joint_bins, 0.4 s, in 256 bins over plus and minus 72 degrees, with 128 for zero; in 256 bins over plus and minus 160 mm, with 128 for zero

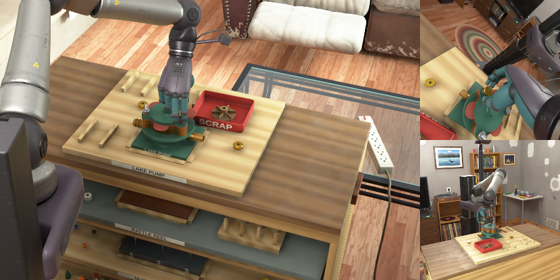R joints -3 61 -58 75 28 91 131, 470 -273 135, 10 -1 -100, -99 8 -10, 30, tips 15 24 124, 24 69 125, 7 69 125, -10 40 66, -21 39 59. Torso joints 786. Camera -941 -430 1107, 80 5 -60, 9 -100 3

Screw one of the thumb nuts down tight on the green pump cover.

113 109 133 160 102 68 66 79 128 128 128 128 128 128 128 128 128 128 128 128 128 128 128 128
